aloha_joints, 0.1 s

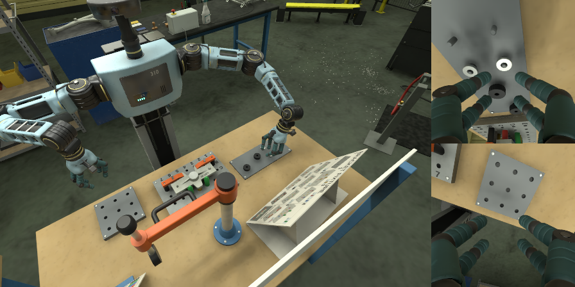R joints 82 96 -74 137 -84 95 -70, 318 -329 216, 0 0 -100, 38 -93 0, 40, tips 19 -28 131, 19 28 131, -19 28 131, -19 -28 130. L joints 78 61 -97 70 -68 75 -12, 494 370 58, -9 -34 -94, 97 -25 0, 30, tips 19 23 131, 19 -23 131, -19 -24 131, -19 23 131. Torso joints 761. Base. Camera 939 -170 862, -58 33 -74, 54 84 -5
[1.360, 1.063, -1.699, 1.214, -1.188, 1.301, -0.212, 0.27, 0.019, 0.023, 0.131, 0.019, -0.023, 0.131, -0.019, -0.024, 0.131, -0.019, 0.023, 0.131, 1.429, 1.671, -1.286, 2.398, -1.459, 1.652, -1.223, 0.36, 0.019, -0.028, 0.131, 0.019, 0.028, 0.131, -0.019, 0.028, 0.131, -0.019, -0.028, 0.130, 0.761, 0.000, 0.000, 0.000]

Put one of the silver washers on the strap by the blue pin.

[1.320, 1.030, -1.728, 1.169, -1.178, 1.239, -0.244, 0.27, 0.019, 0.023, 0.131, 0.019, -0.023, 0.130, -0.019, -0.024, 0.131, -0.019, 0.023, 0.131, 1.428, 1.671, -1.287, 2.398, -1.460, 1.651, -1.223, 0.36, 0.019, -0.029, 0.130, 0.019, 0.029, 0.131, -0.019, 0.029, 0.131, -0.019, -0.028, 0.130, 0.762, 0.000, 0.000, 0.000]
